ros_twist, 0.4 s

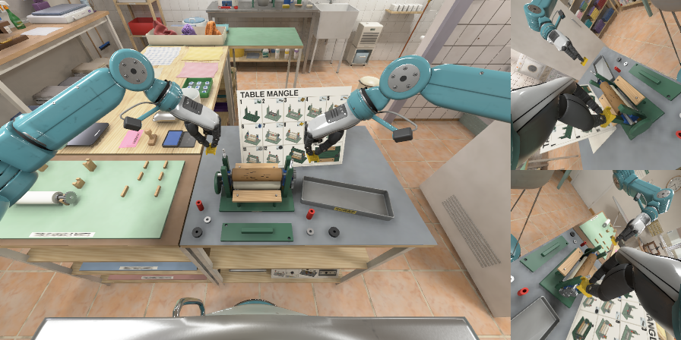R 466 -154 253, 18 0 -98, 1 100 0, 0, tips 15 38 124, 17 56 125, 6 45 63. L 496 120 253, 17 0 -98, 1 100 0, 0, tips 15 -37 124, 16 -55 126, 6 -45 63. Base. Head 0 50. Camera 116 -1 595, 64 0 -77, 0 -100 0

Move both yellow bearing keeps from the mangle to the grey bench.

right_twist: {linear: {x: -0.120, y: -0.164, z: -0.063}, angular: {x: 0.00, y: 0.00, z: 0.00}}
right_gripper: {position: 0.000}
right_thumb: {thumb_x: 0.000, thumb_y: 0.000, thumb_z: 0.000}
right_index: {index_x: 0.000, index_y: 0.000, index_z: 0.000}
right_middle: {middle_x: 0.000, middle_y: 0.000, middle_z: 0.000}
left_twist: {linear: {x: -0.022, y: 0.131, z: -0.116}, angular: {x: 0.00, y: 0.00, z: 0.00}}
left_gripper: {position: 0.000}
left_thumb: {thumb_x: 0.000, thumb_y: 0.000, thumb_z: 0.000}
left_index: {index_x: 0.000, index_y: 0.000, index_z: 0.000}
left_middle: {middle_x: 0.000, middle_y: 0.000, middle_z: 0.000}
cmd_vel: {linear: {x: 0.000, y: 0.000}, angular: {z: 0.000}}
head: {pan: 0.00, tilt: 0.00}
